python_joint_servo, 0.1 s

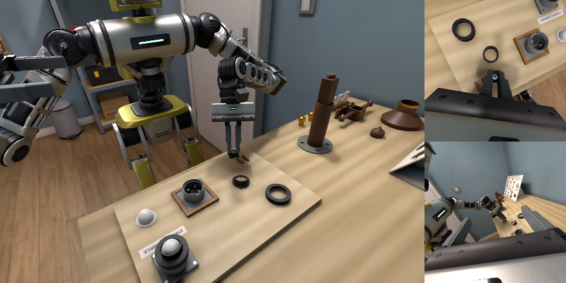R joints 18 44 24 113 -51 87 -32, 361 -247 1151, 18 98 -7, 98 -19 -12, 110. L joints 44 36 -53 126 -135 91 35, 415 81 899, 40 -26 -88, -55 -83 0, 11. Torso joints 391. Base. Camera 812 -201 1244, -73 40 -55, 51 86 -5
right.servo_j([0.311, 0.771, 0.425, 1.968, -0.897, 1.514, -0.559])
right.gripper.move(0.110)
left.servo_j([0.769, 0.627, -0.925, 2.200, -2.356, 1.587, 0.604])
left.gripper.move(0.011)
torso.move(0.391)
base.move(0.000, 0.000, 0.000)

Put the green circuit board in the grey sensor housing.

left.servo_j([0.805, 0.601, -0.939, 2.145, -2.284, 1.532, 0.453])
left.gripper.move(0.007)
